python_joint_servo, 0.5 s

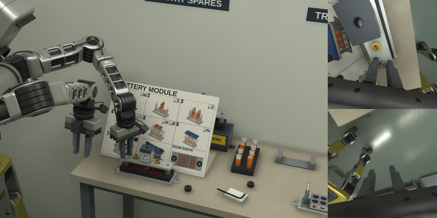R joints 117 1 -111 96 -61 79 12, 348 27 196, -5 -17 -98, 95 -30 0, 32. L joints 99 48 -118 101 -88 67 -169, 443 236 75, 0 0 -100, -64 -76 0, 19. Torso joints 477. Base. Camera 842 -1295 1078, -15 88 -46, 98 18 3
right.servo_j([2.036, 0.013, -1.939, 1.679, -1.073, 1.371, 0.212])
right.gripper.move(0.032)
left.servo_j([1.723, 0.836, -2.066, 1.765, -1.539, 1.178, -2.945])
left.gripper.move(0.019)
torso.move(0.477)
base.move(0.000, 0.000, 0.000)

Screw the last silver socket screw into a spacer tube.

right.servo_j([2.036, 0.014, -1.940, 1.679, -1.073, 1.370, 0.212])
left.servo_j([1.913, 0.947, -2.025, 1.760, -1.406, 1.366, -2.723])
left.gripper.move(0.022)
